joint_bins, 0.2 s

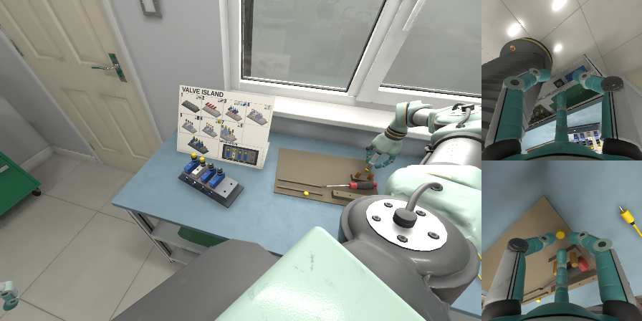R joints 72 94 -110 46 -82 76 -47, 173 -808 824, 0 0 -100, -88 47 0, 24, tips 0 -20 146, 17 10 147, -17 10 147. L joints 87 62 -83 125 -128 117 55, 391 289 960, 0 1 -100, 86 51 0, 41, tips 0 28 146, 25 -14 147, -25 -15 147. Torso joints 358. Base. Head -38 46. Camera 87 -51 1394, 55 -43 -72, -61 -79 0

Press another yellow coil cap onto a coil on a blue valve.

128 128 128 128 128 128 128 44 128 128 128 128 128 128 128 128 128 128 128 128 128 128 128 128 75 128 128 128 128 128 128 128 128 128 128 128 128 128 128 128
